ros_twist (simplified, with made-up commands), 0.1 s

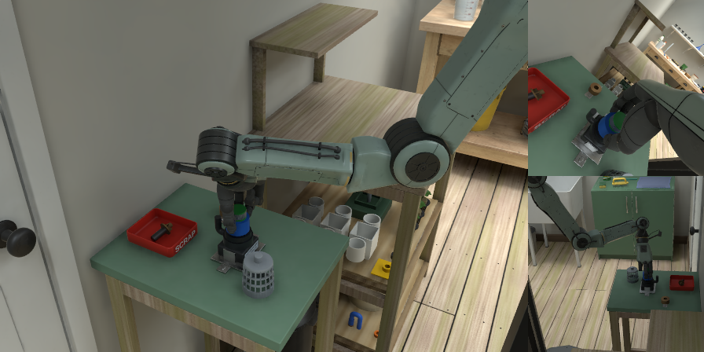R 581 -2 102, 0 0 -100, -13 -99 0, 43, tips 19 23 149, 31 84 150, 8 85 150, -13 52 67. Camera 328 860 772, 19 -82 -53, -97 -23 1

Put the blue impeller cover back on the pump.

twist: {linear: {x: -0.003, y: 0.001, z: -0.006}, angular: {x: 0.00, y: 0.01, z: 0.09}}
gripper: {position: 0.044}
thumb: {thumb_x: 0.000, thumb_y: 0.000, thumb_z: 0.000}
index: {index_x: 0.011, index_y: 0.014, index_z: 0.002}
middle: {middle_x: 0.000, middle_y: 0.000, middle_z: 0.000}
ring: {ring_x: 0.000, ring_y: 0.000, ring_z: 0.000}
